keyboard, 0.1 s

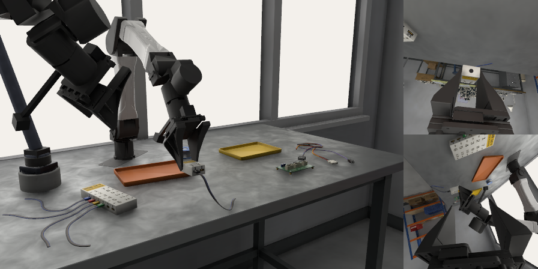R -200 121 689, 37 64 67, -76 -21 62, 75. L -37 260 829, 28 81 -52, 88 0 47, 35. Camera 336, 0 22 98, 100 1 0

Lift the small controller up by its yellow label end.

R> d5 r6 w12 k1 q3 l1 L> a11 r10 w8 k1 e4 l1 x10
